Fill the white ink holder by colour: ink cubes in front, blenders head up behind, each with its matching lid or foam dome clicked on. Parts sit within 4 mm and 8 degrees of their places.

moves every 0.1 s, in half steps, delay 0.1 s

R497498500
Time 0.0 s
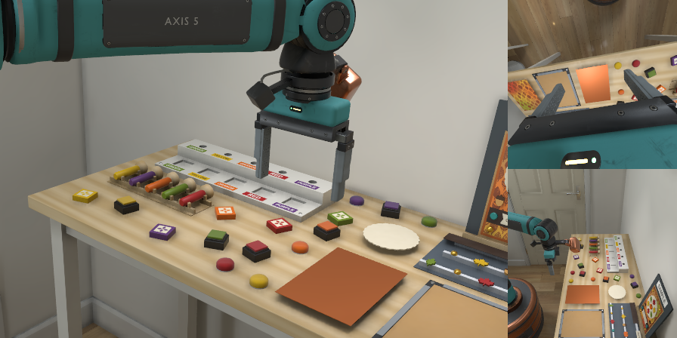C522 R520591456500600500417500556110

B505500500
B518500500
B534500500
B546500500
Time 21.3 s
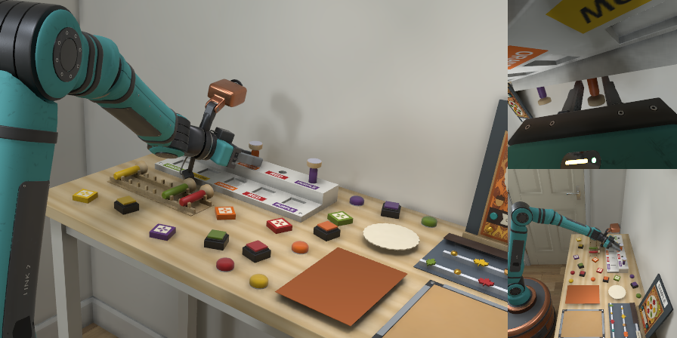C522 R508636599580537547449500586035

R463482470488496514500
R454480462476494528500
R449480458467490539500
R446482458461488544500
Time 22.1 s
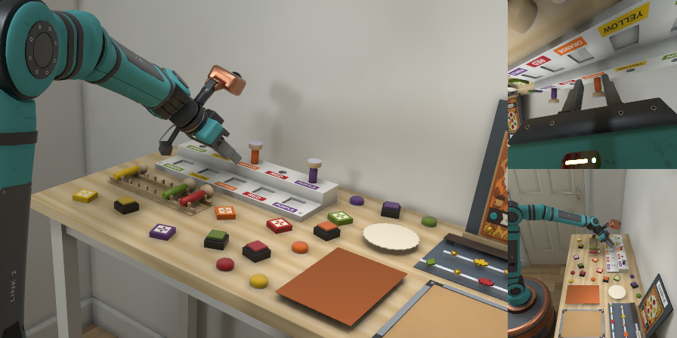C522 R493631588558574535441508580035

R422488436443482567500
R417490432441480571500
R413492430438480574500
R412496428438480574500
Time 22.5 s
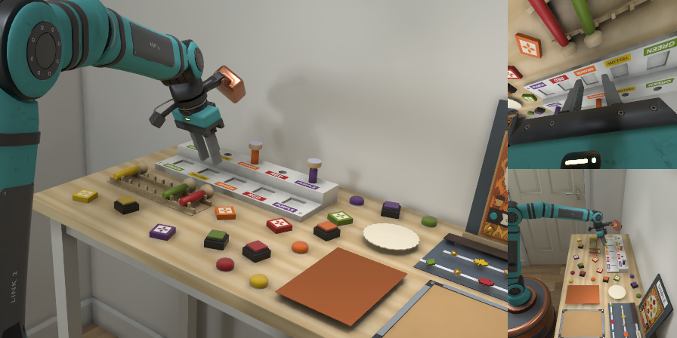C522 R481630578525596512431509572035

R419502431438480571500
R431512437443482565500
R452526456457488547500
R474534472474494529500
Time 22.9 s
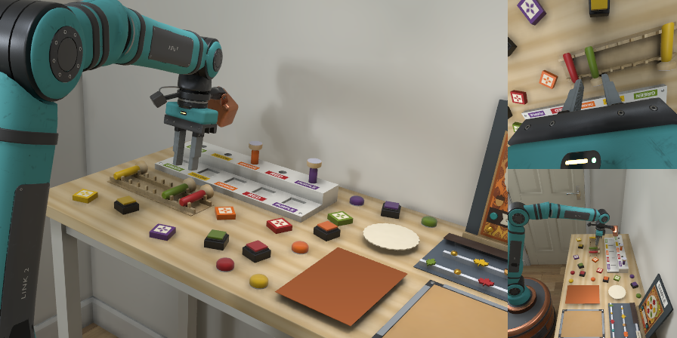C522 R468631568488597481421502562035

R489530486486498515500
R497520492
hold
hold
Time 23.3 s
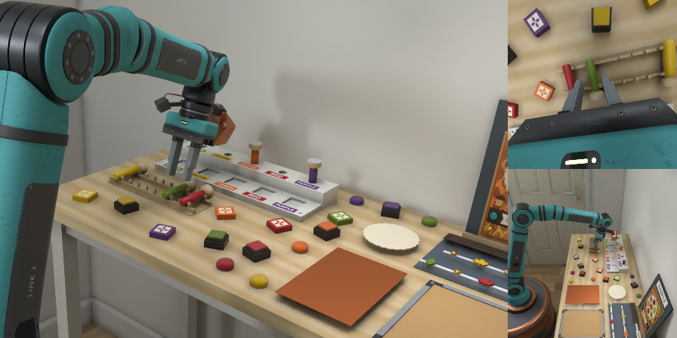C522 R466636565479594473420500560035

hold
R500502497
R502518499
R502534499
R502538499
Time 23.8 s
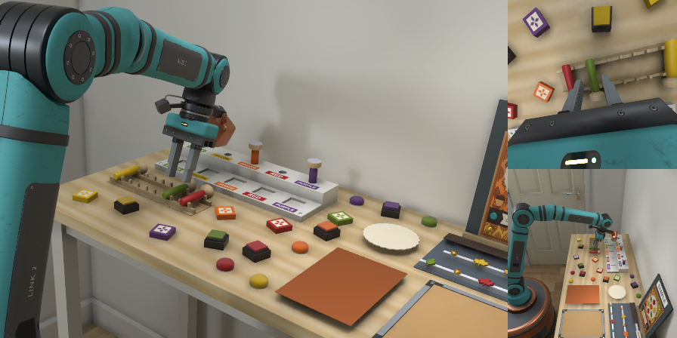C522 R466637565479594472420500560035

R500534497502500499500
R500522497
R500512497
hold
